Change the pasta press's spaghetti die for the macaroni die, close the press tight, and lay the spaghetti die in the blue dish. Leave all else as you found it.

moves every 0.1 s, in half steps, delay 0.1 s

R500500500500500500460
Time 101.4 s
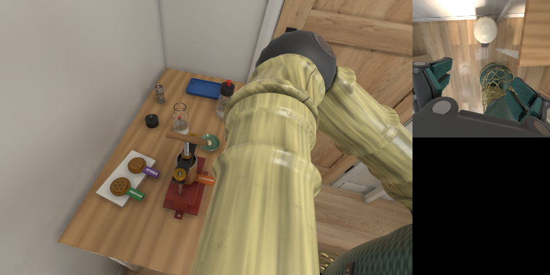C552 R499595201500600499553500585112e539545314

R499496513500510500460
R498492536500528500460
R499488548501556502460
R498486551501588502462
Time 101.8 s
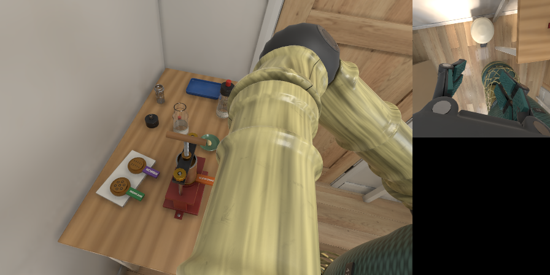C552 R498594206500600500565500576071e541544317

R498488542500606500500
R500490535500612500500
R498492531500612500500
R498492527500614500500
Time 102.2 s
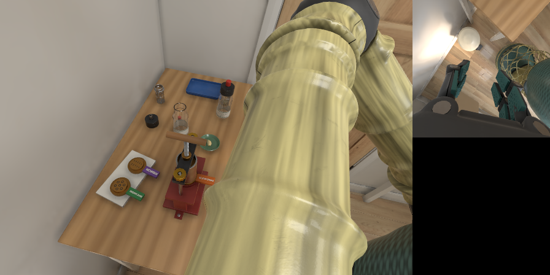C552 R498592214500600500599500517058e550533322

R499492524498614501500
R499494522499614503500e556434485
R500494520501612502500e557434476
R499494518500612500500e555436472
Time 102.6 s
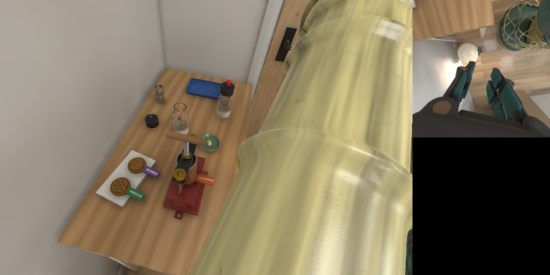C552 R497591220500600500569500428035e561519321

R500494520498610501500
R499494522498612501500
R499494522500614500500
R499492524500612500500
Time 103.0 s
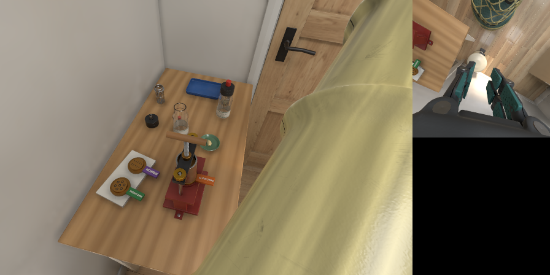C552 R497590225500600500492500400035e573506315

R499490533501612502500e566446450
R498488546501612502500e568450451
R495484565500614500500e570456459
R493480586500612500500e569460468
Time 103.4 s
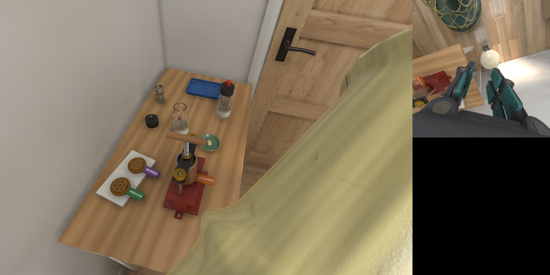C552 R497588234500600500419500441035e587495305

R495476605500606500500e552476515
R496472617500598500500e526502582
R492472629500590500500e511522622
R491474632500580500500e508534629
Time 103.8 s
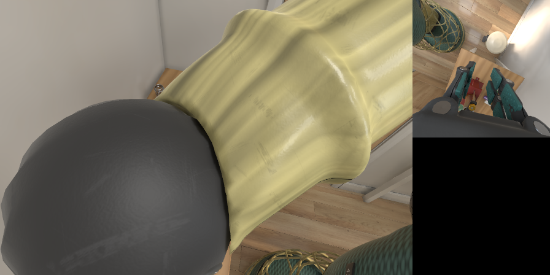C552 R495582257500600499401500515035e598491309

R493474625502572499500e511534613
R493474625502568499500e526516571
R492476619502560499500e535500535
R493478605503552501500
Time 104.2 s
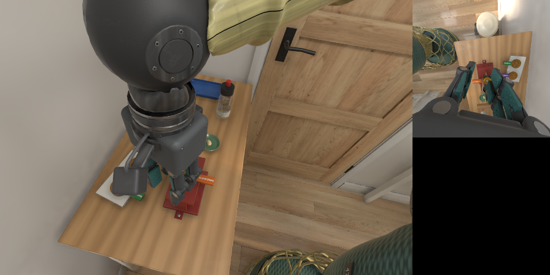C552 R494578282500600499420501560035e601496333

R493486581503540501500
R496496556500526500500
R497500529500512500500
R498500510
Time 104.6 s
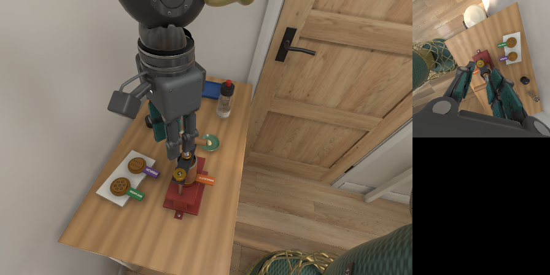C552 R493575302500600499443501582035e607496336

hold
R499500498502500499500
R500500500
R505508496
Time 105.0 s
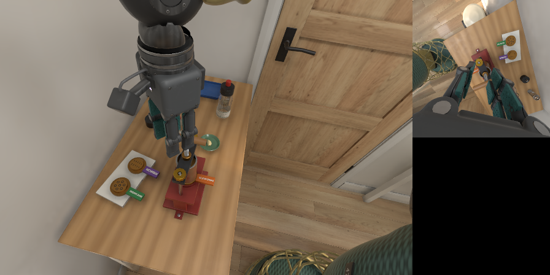C552 R492575302500600500444500583035e607496336

R510520487
R508552488
R504592494
R498604501
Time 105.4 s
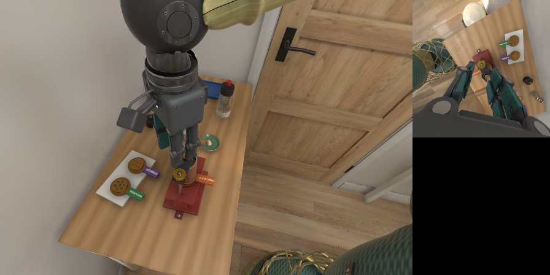C552 R494583300500600500444500583035e606496336

R499588503
R501566502
R502552504
R502540504
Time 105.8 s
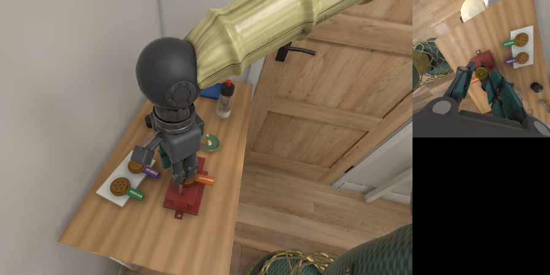C552 R494600301500600500444500583035e601499337

R501528502
R500516500
R500510500
hold
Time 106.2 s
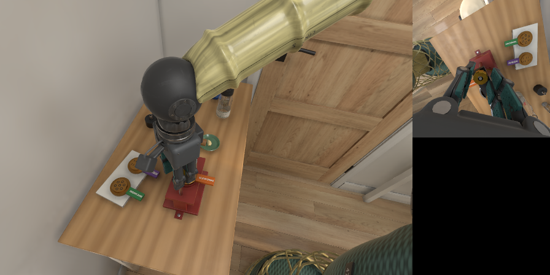C552 R494607301500600500444500583035e599500338

R500500500500500500464
hold
hold
hold
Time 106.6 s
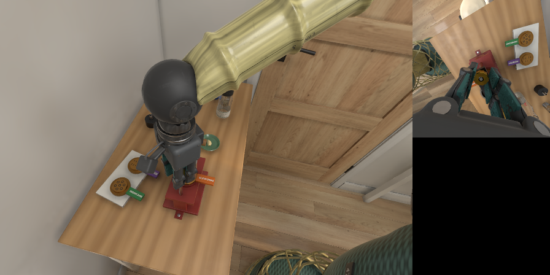C552 R494607301500600500444500583026e598500338

hold
hold
R498500501502452499500
R498500501502404499500
R498498501500380500500
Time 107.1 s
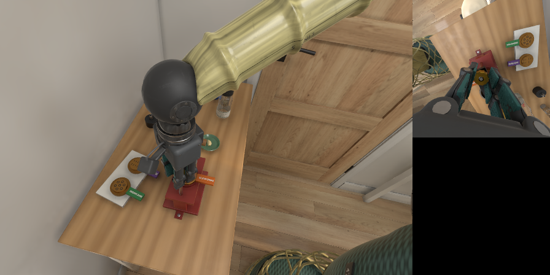C552 R495607301501600500436500577026e598502340

R499498503498382501500
R498498501498382501500
R498498501500380500500
R498498501500384500500
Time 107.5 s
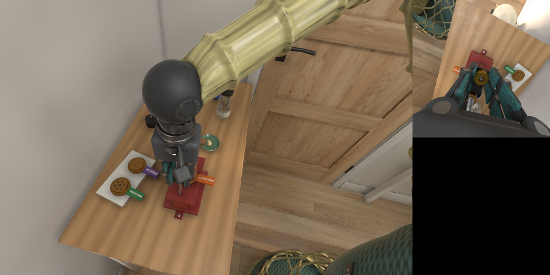C552 R495607301500600500400500500027e596513356

R498498501500380500500
R499498503500382500500
R499498503500384500500
R499498503500386500500e482560545
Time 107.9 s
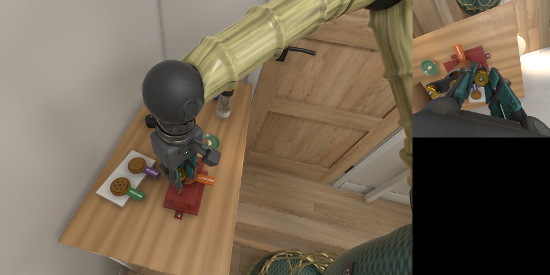C552 R494607301500600500435501424027e592525367

R499498503500386500500
R499498503500386500500
R499498503500388500500
R499498503500388500500
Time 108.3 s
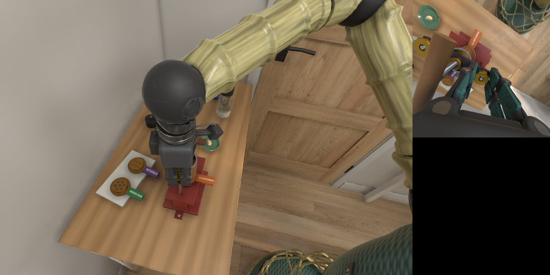C552 R494607301500600500512500401027e589537375

R499496503500386500500
R499496503502390499500
R499496503502392499500e484548518
R499496503500392500500
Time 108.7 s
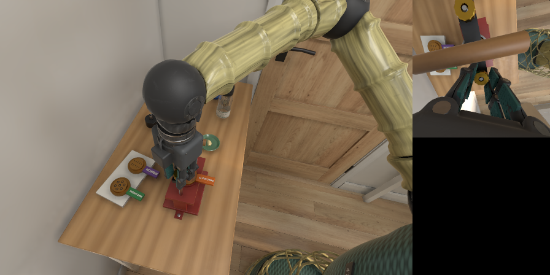C552 R494607301500600500581500442026e585546380

R500496504500390500500
R500496504502394499500
R499496503502396499500
R500496504502396499500
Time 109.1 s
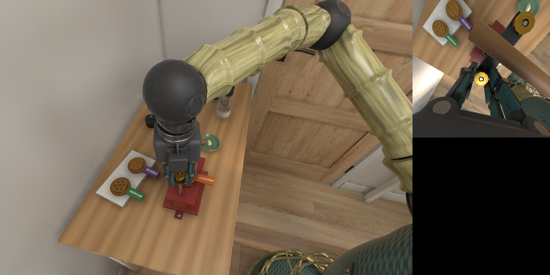C552 R494607301500600500598500519026e582555383

R500496504502396499500e486538508
R500496504502396499500
R500496504502396499500
R500496504502398499500
